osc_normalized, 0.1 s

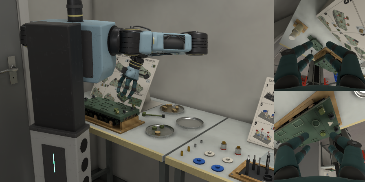R 278 -113 937, -25 30 -92, -76 -65 -1, 47, tips 18 -32 131, 19 32 131, -19 32 131, -19 -32 131. L 564 219 981, -23 -10 -97, 38 -93 0, 30, tips 19 23 131, 19 -23 131, -19 -23 131, -19 23 131. Base. Camera -1170 -738 1449, 89 34 -30, 36 -93 0

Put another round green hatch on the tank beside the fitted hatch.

[-0.029, -0.155, -0.082, -0.026, -0.004, -0.135, 0.15, 0.000, 0.000, 0.000, 0.000, 0.000, 0.000, 0.000, 0.000, 0.000, 0.000, 0.000, 0.000, 0.000, 0.000, 0.000, 0.000, 0.000, 0.000, 0.47, 0.000, 0.000, 0.000, 0.000, 0.000, 0.000, 0.000, 0.000, 0.000, 0.000, 0.000, 0.000, 0.000, 0.000, 0.000]
